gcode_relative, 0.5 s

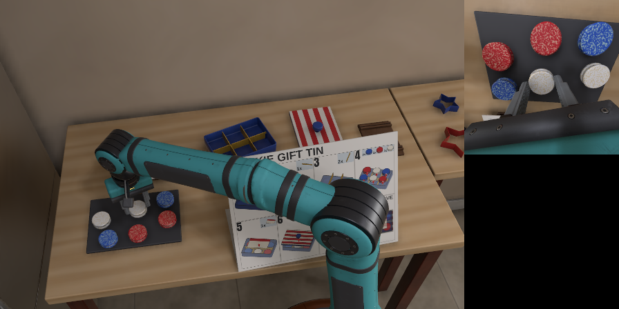R 334 578 44, 0 0 -100, -43 90 0, 47. Base. Camera -372 266 1088, 65 4 -76, 2 -100 -3

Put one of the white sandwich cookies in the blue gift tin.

G91 G1 X82.4 Y-79.2 Z20.2 A0.0 B0.0 C0.0 S44.1
